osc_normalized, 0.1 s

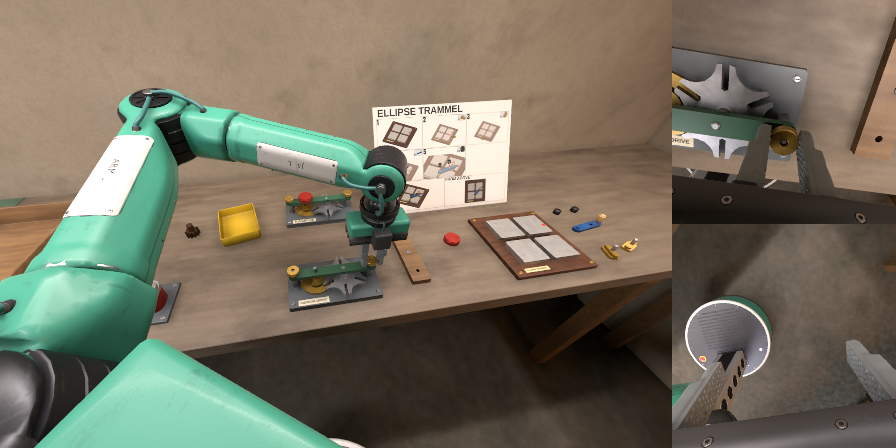R 341 -450 1261, 0 0 -100, 0 -100 0, 110. L 486 109 917, 0 0 -100, 54 -84 0, 24. Base. Head 24 41. Camera 131 33 1332, 68 31 -66, 41 -91 0

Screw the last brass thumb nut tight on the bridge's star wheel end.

[0.000, 0.000, 0.000, 0.000, 0.000, 0.000, -1.00, 0.004, -0.004, 0.000, -0.001, 0.001, -0.049, 1.00, 0.000, 0.000, 0.000, 0.000, 0.000]
